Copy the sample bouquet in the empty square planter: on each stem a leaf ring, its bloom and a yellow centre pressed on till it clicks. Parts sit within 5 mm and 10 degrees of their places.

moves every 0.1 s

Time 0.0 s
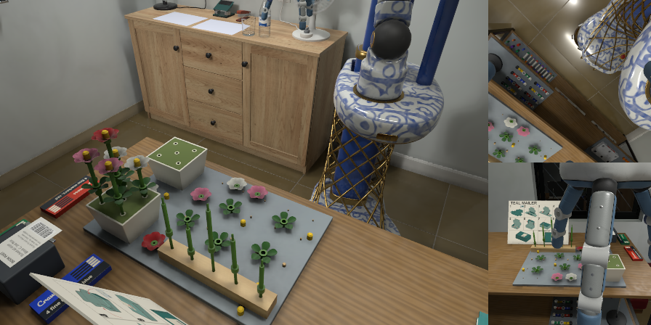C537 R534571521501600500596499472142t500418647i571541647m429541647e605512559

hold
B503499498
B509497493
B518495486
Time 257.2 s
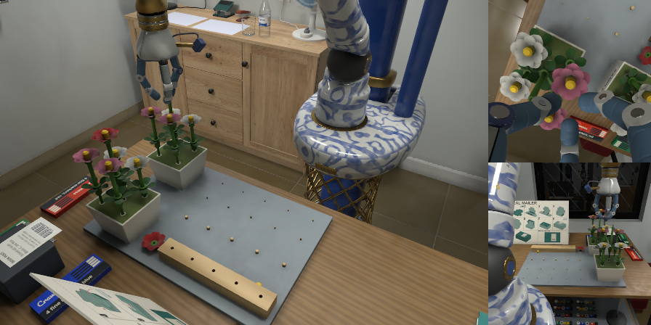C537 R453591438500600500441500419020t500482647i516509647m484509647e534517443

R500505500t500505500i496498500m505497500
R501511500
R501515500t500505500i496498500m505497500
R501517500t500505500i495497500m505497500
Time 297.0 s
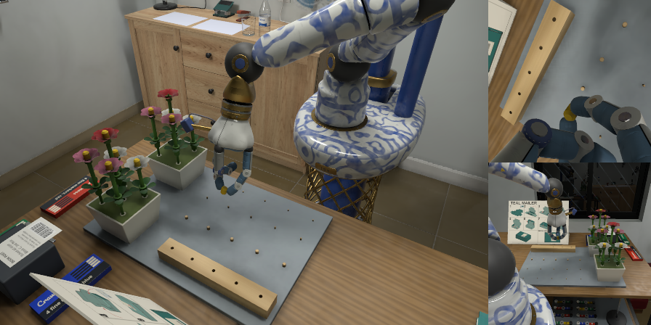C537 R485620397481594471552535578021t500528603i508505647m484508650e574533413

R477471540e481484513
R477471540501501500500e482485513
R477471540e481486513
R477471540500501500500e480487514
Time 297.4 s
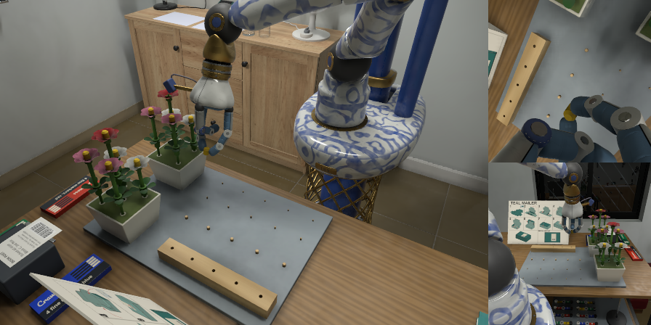C537 R475607414481594472553534577021t500528603i508505647m484508650e566526420

R477471540
R477471539501501500500
R478472539501501500500
R478472539
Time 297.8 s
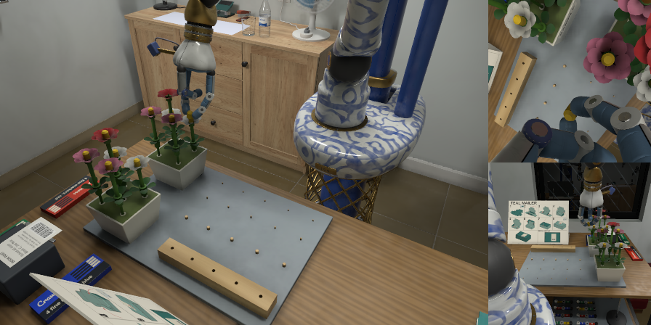C537 R466594432481594472554534577021t500528603i508505647m484508650e556520427

R478472540500501500500
R478473539
R483478530500501500500e480498511
R488484521e486500506
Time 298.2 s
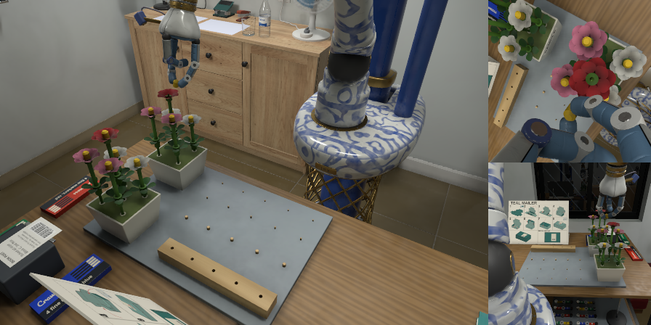C537 R457584447480594472555534576021t500528603i508505647m484508650e546517434

R494492511e493499504
Re498499502
hold
hold
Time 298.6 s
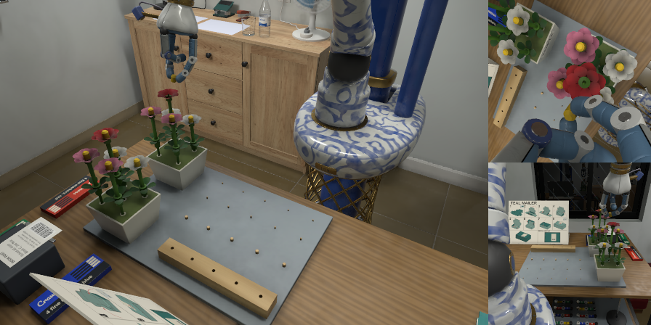C537 R457582449480594472555534576021t500528603i508505647m484508650e544517436

R492505502
R485510504
R485512504
R490512503
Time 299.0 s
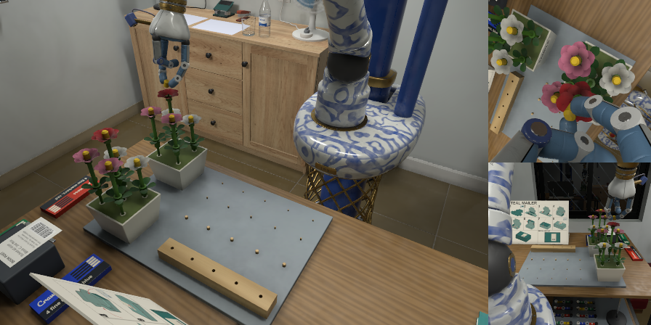C537 R451587450481594472555534576021t500528603i508505647m484508650e538519436

R496511501
R501511499
R503508498
R503504499
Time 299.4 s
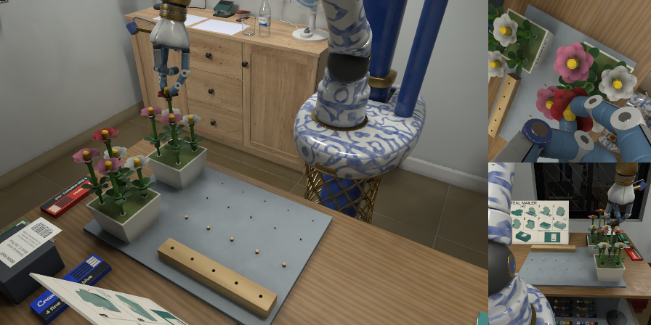C537 R451591450480594472555534576021t500528603i508505647m484507650e537520435

R502503499
R501504499
Rt500499499i499499500
R500502500i498499500m504500499
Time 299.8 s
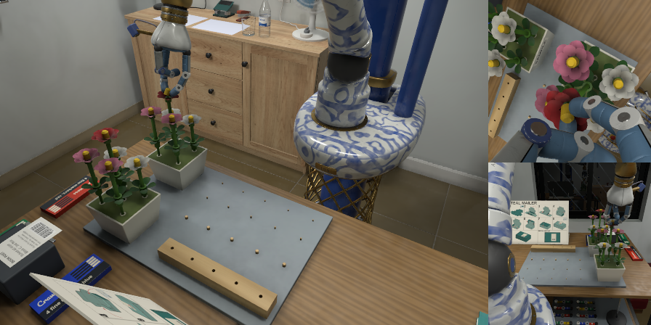C537 R452592450480594472555534576020t500528602i508504646m484507650e538520435

Rt500500499i497499500
Rt500500498i496500500
R499500500t500499499i496502499
Ri496503499
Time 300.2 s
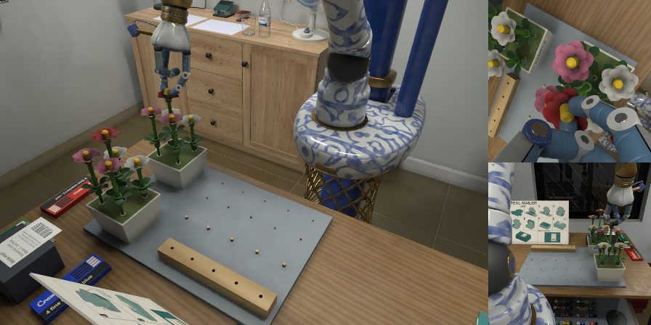C537 R452592450480594472555534576019t500527600i507503647m484507650e538520435

Rt500499499m503499499
Ri497503499
R500500500t500500498i498503499m503499499
R500496500i499503499
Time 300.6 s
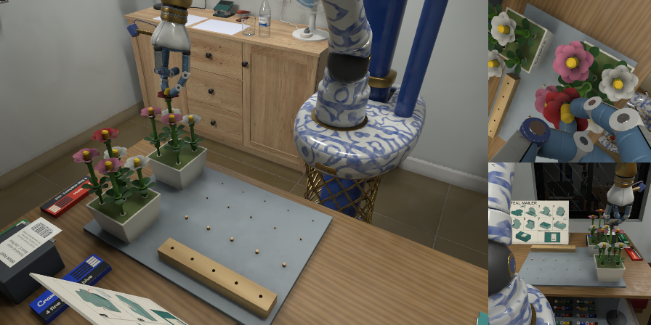C537 R452592450480594472555534576020t500527599i507506647m484507650e538520435

R502490500
R506485499
R509483498t500501502i499496500
R510484497i500494500
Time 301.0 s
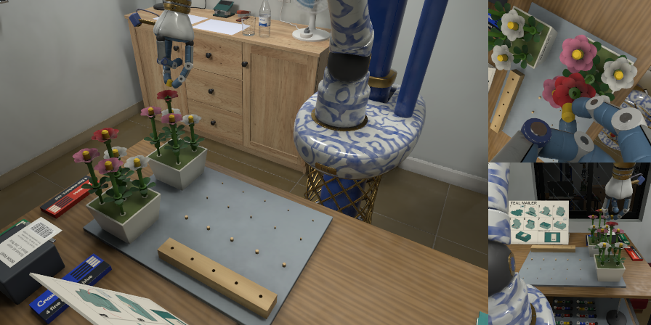C537 R454586449480594472555534576021t500527599i508507647m484507650e541518436

R509486498t500500499
R505492499t500499499i498495499
Ri496498498
Rt500500499i494502498
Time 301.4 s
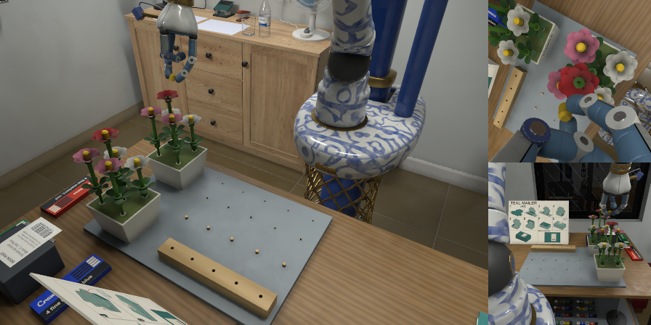C537 R456583449480594472555534576018t500527599i508500647m485507650e544517437

hold
R500498500
R500489500e501501498
R501481499501499500500
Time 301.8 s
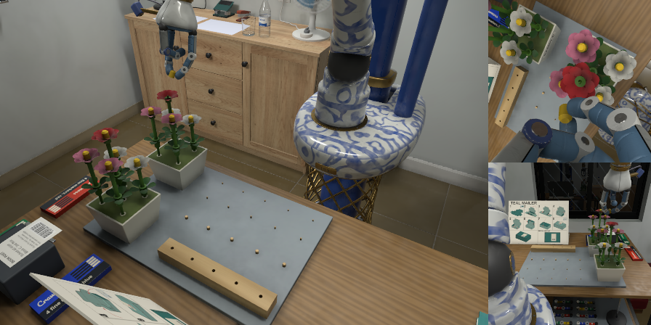C537 R456579449480594472555534576018t500527598i506503646m484508650e544517436

R504486492504496499500
R508497486507492498500
R510511481508490498500
R511522479509488498500
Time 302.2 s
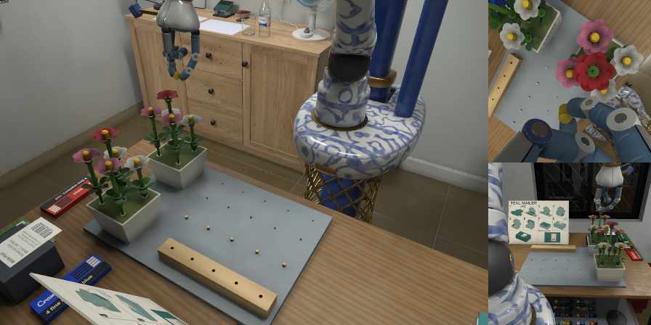C537 R460580442485597480546525585018t500527598i506503646m484508650e547518433

R513528478510486497500
R514531477511486496500
R514531476510486495500
R513531475510486495500
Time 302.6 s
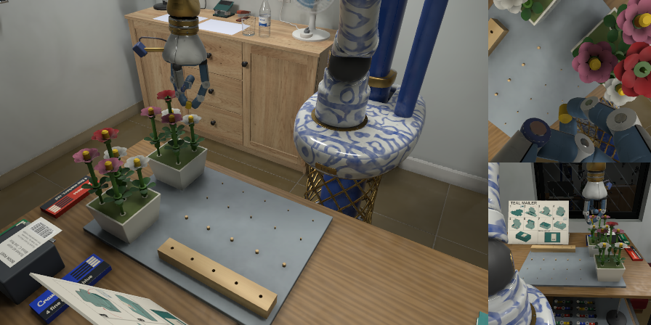C537 R466593434493599492529510595018t500527598i506503646m484508650e550523425

R513531476509486494500
R514532476509485494500e501520480
R513535476508486494500
R513540477508487494500
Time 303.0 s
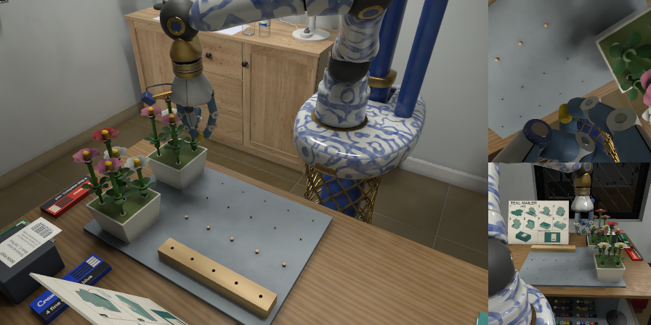C537 R472610422504600507505492600018t500527598i506503646m484508650e550532416

R510544482506489494500
R508548486504491495500
R505550491502494497500e494524484
R503550496501498499500e494525485
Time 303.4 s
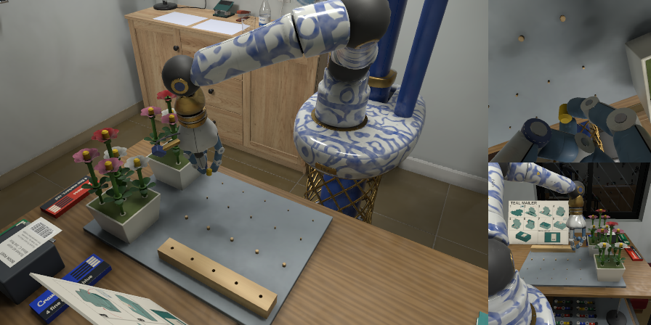C537 R476631417509599515493486599018t500527598i506503646m484508650e548542409

R501551499e492524488
R500548501e491522491
R500538501e493518493
R500528500
